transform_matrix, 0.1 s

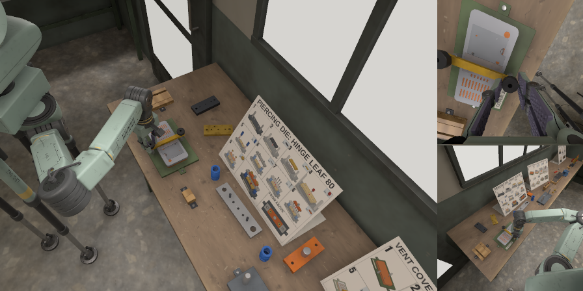R 516 119 894, 0 -1 -100, -40 -92 0, 31. Base. Camera 906 -502 1892, -12 56 -82, 97 24 3
matrix: 0.916 -0.402 0.001 0.516 -0.402 -0.916 -0.006 0.119 0.003 0.005 -1.000 0.894; gripper: 0.031
base: 0.000 0.000 0.000

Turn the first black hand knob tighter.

matrix: 0.699 -0.716 0.003 0.515 -0.716 -0.699 -0.003 0.120 0.005 0.000 -1.000 0.894; gripper: 0.021
